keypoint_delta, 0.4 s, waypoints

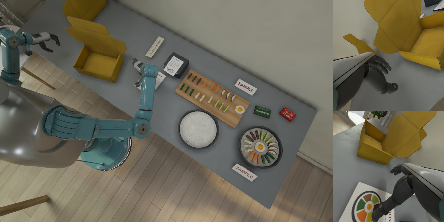R -194 980 501, -3 100 4, -57 -4 82, 96, tips 15 -19 118, 21 115 116, 4 119 115. L -720 918 661, 3 100 4, -64 6 -76, 42, tips 15 -19 124, 21 -75 125, 4 -76 125. Base. Camera 1066, -4 96 26, 100 5 0

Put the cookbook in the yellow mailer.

R539529496522498517477501476t500489494i500508496m500505499 L500500500497501496503500503t500500501i500499500 B500500500
